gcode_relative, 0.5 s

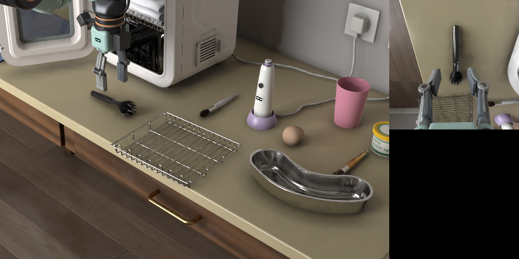R 375 100 76, 0 -1 -100, 100 0 0, 50. Camera -494 -884 778, 64 54 -54, 66 -75 4

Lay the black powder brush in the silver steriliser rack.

G91 G1 X2.9 Y7.9 Z-21.4 A-0.1 B0.0 C-1.0 S50.0
